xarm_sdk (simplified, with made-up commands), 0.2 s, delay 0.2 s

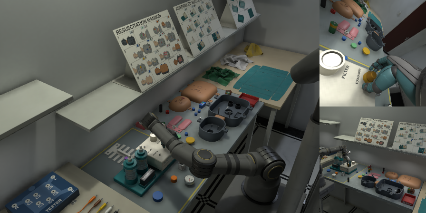R 517 3 102, 0 0 -100, -42 -91 0, 39, tips 13 14 104, 20 65 106, 5 65 106. Base. Camera -68 885 1018, 49 -68 -55, -81 -58 0
arm.set_servo_cartesian([516.6, 2.7, 101.7, 179.8, -0.2, -25.0])
arm.set_gripper_position(410)
arm.move_thumb(12.8, 13.5, 104.4)
arm.move_index(20.1, 65.1, 105.8)
arm.move_middle(5.2, 64.8, 105.7)
base.move(0.0, 0.0, 0.0)

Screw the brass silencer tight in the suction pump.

arm.set_servo_cartesian([517.3, 2.7, 101.2, 179.9, -0.1, 8.8])
arm.set_gripper_position(411)
arm.move_thumb(12.4, 13.7, 104.4)
arm.move_index(19.9, 65.1, 105.8)
arm.move_middle(5.2, 65.1, 105.7)
